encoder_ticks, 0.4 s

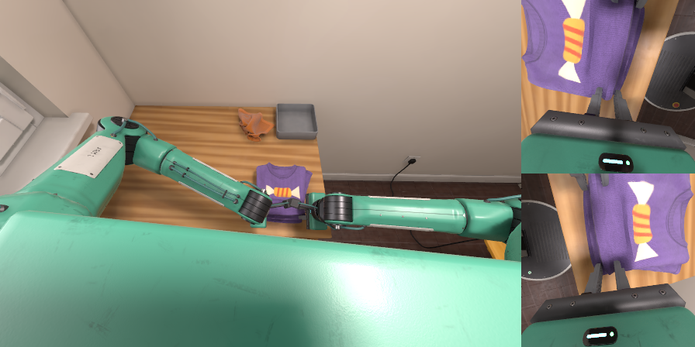R joints 49 47 -100 125 -153 60 -4, 376 -116 66, 25 28 -93, 96 8 28, 23. L joints 63 22 -114 120 32 -79 26, 367 29 68, 29 -5 -96, -96 -7 -29, 23. Torso joints 791. Base. Head 6 60. Camera 121 6 765, 50 5 -87, 10 -99 0
2611,2582,911,3472,310,2730,2002,23,2760,2297,749,3409,2416,1146,2340,23,791,0,0,2048,2115,2730

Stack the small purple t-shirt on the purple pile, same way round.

2616,2582,910,3474,345,2732,1995,30,2763,2297,750,3410,2445,1159,2337,30,791,0,0,2048,2115,2730
